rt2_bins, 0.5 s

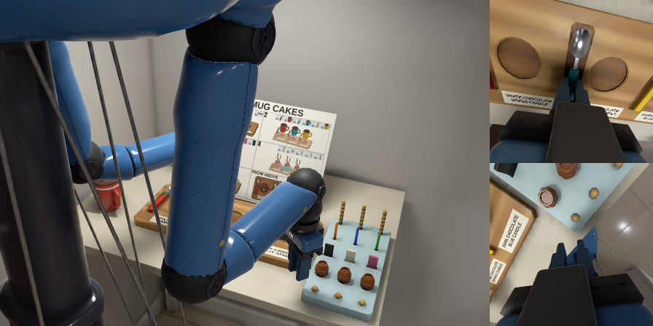R 321 -236 88, 2 -1 -100, -50 -87 0, 22. L 423 103 43, 0 0 -100, 22 -97 0, 13. Base. Camera -432 -582 843, 72 47 -51, 56 -83 3

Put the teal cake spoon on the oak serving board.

0 128 128 128 128 128 128 195 128 128 122 128 128 128 111 128 128 128
